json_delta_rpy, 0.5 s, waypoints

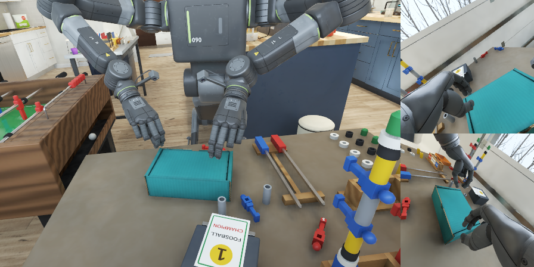R 460 -124 101, 9 18 -98, 74 65 18, 14, tips 15 33 124, 23 62 125, 6 62 125, -10 40 66, -21 39 59. L 531 55 120, 24 -20 -95, -96 8 -26, 17, tips 15 -32 123, 23 -65 125, 6 -64 125, -10 -40 65, -21 -39 59. Base. Camera 1033 92 450, -87 -13 -48, -12 99 -5

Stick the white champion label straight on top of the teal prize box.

{"right": {"position": {"x": 31.8, "y": -14.3, "z": 13.0}, "rotation": {"roll": -4.3, "pitch": 4.2, "yaw": -9.9}, "grip": 0.05, "thumb": {"thumb_x": 1.0, "thumb_y": 10.0, "thumb_z": -2.4}, "index": {"index_x": -0.5, "index_y": -5.5, "index_z": -1.1}, "middle": {"middle_x": 0.0, "middle_y": -5.8, "middle_z": -1.5}, "ring": {"ring_x": 0.1, "ring_y": 0.4, "ring_z": -1.3}, "little": {"little_x": 0.3, "little_y": 0.0, "little_z": -1.3}}, "left": {"position": {"x": 66.3, "y": 23.1, "z": -3.8}, "rotation": {"roll": 1.4, "pitch": -21.0, "yaw": 0.0}, "grip": 0.20, "thumb": {"thumb_x": -0.6, "thumb_y": 3.0, "thumb_z": 0.6}, "index": {"index_x": -0.1, "index_y": 1.1, "index_z": -0.4}, "middle": {"middle_x": 0.0, "middle_y": -0.5, "middle_z": 0.8}, "ring": {"ring_x": 0.4, "ring_y": -0.1, "ring_z": -0.1}, "little": {"little_x": 0.0, "little_y": -0.1, "little_z": 0.2}}, "base": {"forward": 0.0, "left": 0.4, "turn_left": 0.0}}
